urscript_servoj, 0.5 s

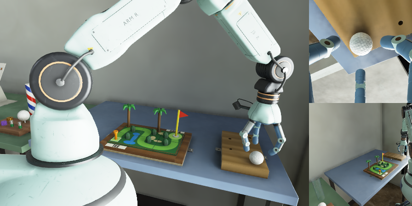R joints 75 42 90 11 46 -8, 122 -541 91, 0 0 -100, 26 -97 0, 65, tips 0 -41 147, 35 20 147, -35 20 147. Torso joints 269. Base. Camera -491 -199 410, 96 0 -29, 1 -100 4
servoj([1.3115, 0.7296, 1.5768, 0.1964, 0.8090, -0.1364])
rq_move(138)
set_thumb([0.000, -0.041, 0.147])
set_index([0.035, 0.020, 0.147])
set_middle([-0.035, 0.020, 0.147])
set_torso([0.269])
set_base([0.000, 0.000, 0.0000])

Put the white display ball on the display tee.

servoj([1.3103, 0.7523, 1.5753, 0.1993, 0.7817, -0.1394])
rq_move(151)
set_thumb([0.000, -0.035, 0.147])
set_index([0.030, 0.017, 0.147])
set_middle([-0.031, 0.017, 0.147])
